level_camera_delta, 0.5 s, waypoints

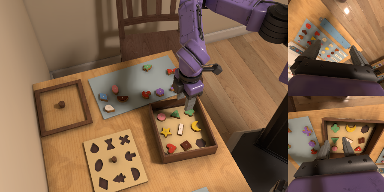R 136 799 587, 0 100 -1, 43 -1 -90, 41. L 319 666 187, 0 100 0, 80 0 -59, 94. Base. Camera 1694, 0 80 61, 100 0 0

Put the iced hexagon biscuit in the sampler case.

R437528584501495500500 L500500500 B500500500
